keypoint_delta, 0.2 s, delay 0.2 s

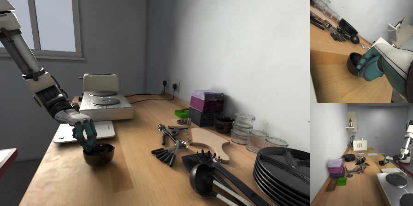R -197 273 445, 34 89 -30, 80 -44 -41, 0, tips 11 41 123, 24 54 124, 7 55 126, -10 43 56. Camera 314, 1 26 97, 100 -5 0

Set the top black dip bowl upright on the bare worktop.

R501501500482509508515491491t502488500i501512500m500512500r500499504
